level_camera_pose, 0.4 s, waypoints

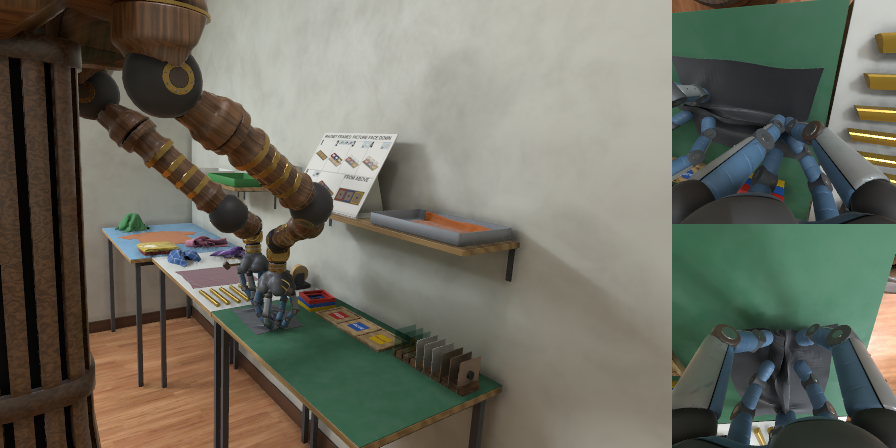R -178 602 1464, -2 100 4, -96 -4 29, 51, tips 0 -35 179, 36 0 179, 0 36 179, -36 0 179. L -264 590 1613, 12 98 -17, -98 15 16, 0, tips 0 9 181, 11 2 184, -5 -9 183, -17 0 173. Base. Camera 627, 1 17 98, 100 -5 0
R456650616498600504404496529051t500500500i500500500m500500500r500500500 L434647653512598483402515516000t500500500i500500500m500500500r500500500 B500500500

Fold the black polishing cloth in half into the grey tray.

R456651616498600505404496529052 Lt500484491i473498486m505526486r503501499
